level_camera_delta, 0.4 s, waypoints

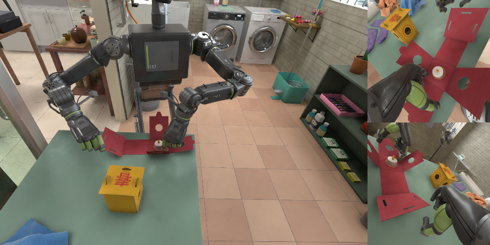R -299 567 503, 9 99 -8, 75 -12 -65, 29, tips 16 16 107, 16 77 107, 6 43 74, -10 40 66, -21 39 60. L -22 591 579, -2 94 34, 47 -29 84, 52, tips 15 -1 125, 15 -93 125, 6 -44 75, -10 -40 66, -21 -39 60. Base. Camera 619, 4 64 77, 100 -6 0

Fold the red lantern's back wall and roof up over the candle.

R499500500501502497505t499494508i499509513m500500500r500500500l500500499 L500504502502500499501t500500500i500500501m500500500r500500500l500500500 B500500500
